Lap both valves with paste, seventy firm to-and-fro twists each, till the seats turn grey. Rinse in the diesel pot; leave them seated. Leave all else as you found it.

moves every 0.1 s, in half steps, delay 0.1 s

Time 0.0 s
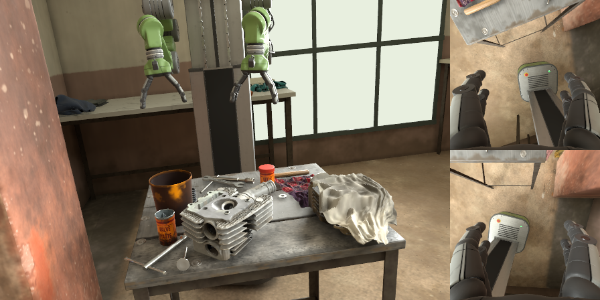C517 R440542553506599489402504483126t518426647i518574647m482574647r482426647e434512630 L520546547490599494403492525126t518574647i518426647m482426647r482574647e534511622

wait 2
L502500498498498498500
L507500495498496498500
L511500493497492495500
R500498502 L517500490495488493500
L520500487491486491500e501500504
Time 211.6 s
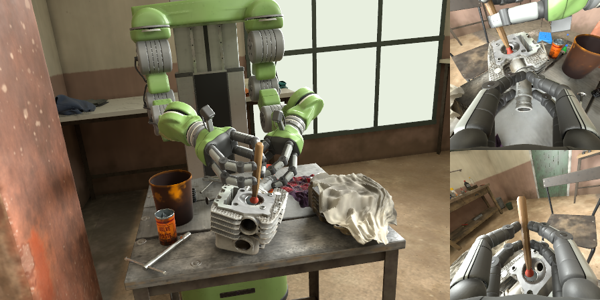C517 R510555402565526429424527440007t518488646i518511646m482514645r482490644e447551519 L516574435447550432421500561000t519508646i518495646m482477647r482520647e538565551

hold
hold
Li500503498
hold
hold
Li500503499
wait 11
Li500504498
R504500503t500526486i500463474r499528486
R502498502
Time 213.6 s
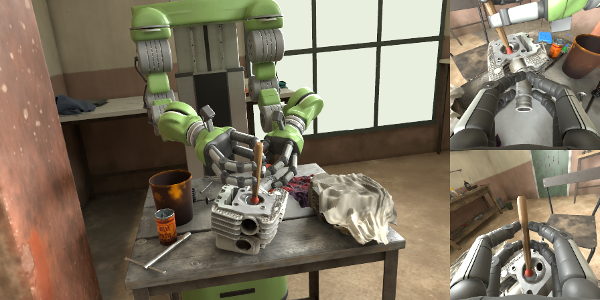C517 R510555402565526429424527440007t519488646i518511646m482513645r482490644e447551519 L516574435447550432421500561000t519508646i518495646m482477647r482520647e538565551

R500496502
R500494502 Li500504499
R498492502
R498490500
R498488500
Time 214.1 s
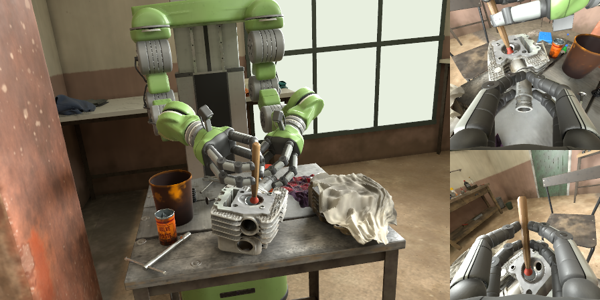C517 R509555402565526429424527440007t518488646i518511646m482513645r482490645e447551520 L516574435447550432421500561000t519508646i518495646m482477647r482520647e538565551

R498486500
Rr500530484
hold
R502492502
hold
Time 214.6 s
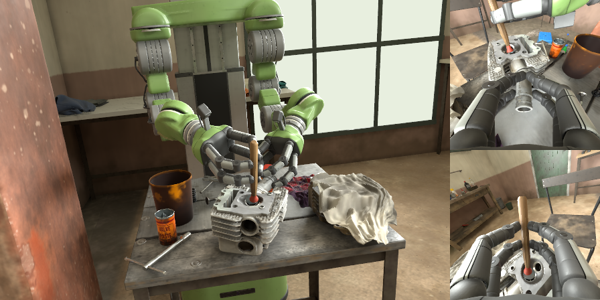C517 R508554401565526429425527440007t518488646i518511646m482513645r482489646e447551519 L516574435447550432421500561000t519508646i518495646m482477647r482520647e538565551

hold
Li500503498
hold
hold
hold
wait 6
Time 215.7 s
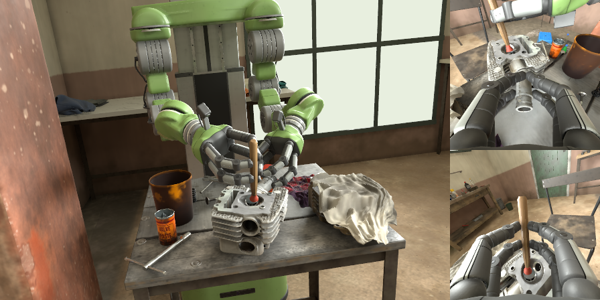C517 R508554401565526429425527440007t518488646i518511646m482513645r482489646e447551520 L516574435447550432421500561000t519508646i518495646m482477646r482520647e537565551

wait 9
Ri500464475r500531482
hold
hold
Li500504499
hold
hold
hold
hold
hold
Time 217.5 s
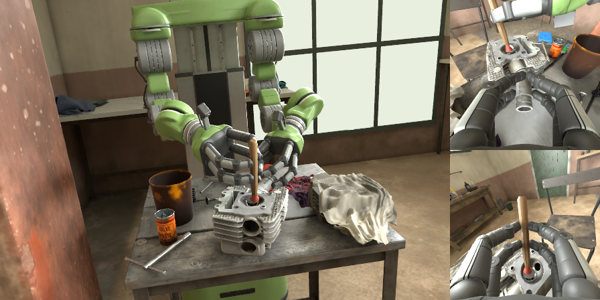C517 R508554401565525429425527440007t518488646i518511645m482512645r482489646e447551520 L516574435447550432421500561000t519508646i518495646m482477646r482520647e537565551

hold
hold
hold
hold
hold
hold
hold
hold
hold
hold
hold
hold
hold
Ri500465476
hold
hold
hold
hold
hold
hold
hold
hold
hold
Li500503498
hold
hold
Li500503499
hold
hold
Rt500526485i500465477m500463476r500532481
hold
hold
hold
hold
hold
hold
hold
hold
Li500504498
hold
hold
Li500504499
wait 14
Li500503498
hold
hold
Rm500463477r500532480
hold
hold
hold
hold
hold
hold
hold
hold
hold
